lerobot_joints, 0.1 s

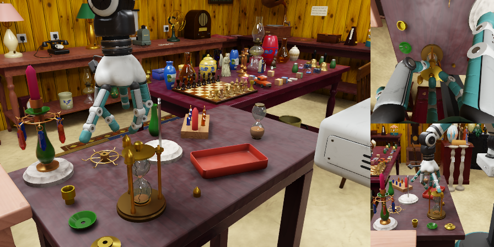R joints -34 35 92 3 56 172, 524 330 186, -7 0 -100, -75 -66 5, 30, tips 0 -23 147, 111 -36 131, 14 18 146, -13 19 146, -113 -37 129. Torso joints 718. Camera -24 628 433, 71 -60 -37, -65 -76 0
{"j1.pos": -34.4, "j2.pos": 35.2, "j3.pos": 91.8, "j4.pos": 2.6, "j5.pos": 56.2, "j6.pos": 171.6, "grip.pos": 19, "thumb_x.pos": 0.0, "thumb_y.pos": -22.8, "thumb_z.pos": 146.6, "index_x.pos": 111.3, "index_y.pos": -36.1, "index_z.pos": 130.7, "middle_x.pos": 13.7, "middle_y.pos": 18.4, "middle_z.pos": 146.2, "ring_x.pos": -13.4, "ring_y.pos": 18.6, "ring_z.pos": 146.3, "little_x.pos": -112.9, "little_y.pos": -36.7, "little_z.pos": 129.0, "t1.pos": 718.3}

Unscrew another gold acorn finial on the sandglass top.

{"j1.pos": -34.5, "j2.pos": 36.7, "j3.pos": 92.1, "j4.pos": 2.7, "j5.pos": 54.4, "j6.pos": 171.4, "grip.pos": 19, "thumb_x.pos": 0.0, "thumb_y.pos": -23.4, "thumb_z.pos": 146.5, "index_x.pos": 113.1, "index_y.pos": -36.7, "index_z.pos": 128.9, "middle_x.pos": 13.6, "middle_y.pos": 18.1, "middle_z.pos": 146.1, "ring_x.pos": -12.8, "ring_y.pos": 18.0, "ring_z.pos": 146.5, "little_x.pos": -113.1, "little_y.pos": -36.7, "little_z.pos": 129.4, "t1.pos": 718.3}
